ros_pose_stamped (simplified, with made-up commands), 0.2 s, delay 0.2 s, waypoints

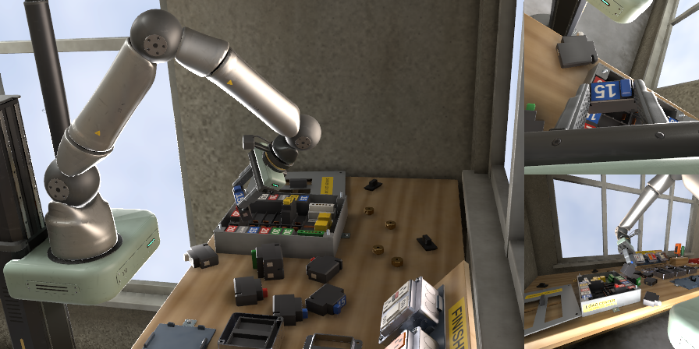R 364 167 160, -70 11 -70, -39 77 51, 49. Camera 779 -1079 703, -26 90 -36, 97 25 -7
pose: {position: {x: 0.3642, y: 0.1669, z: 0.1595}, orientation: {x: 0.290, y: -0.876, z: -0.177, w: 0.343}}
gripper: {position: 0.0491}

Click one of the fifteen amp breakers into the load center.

pose: {position: {x: 0.3877, y: 0.2351, z: 0.1495}, orientation: {x: 0.031, y: -0.909, z: -0.024, w: 0.415}}
gripper: {position: 0.0391}
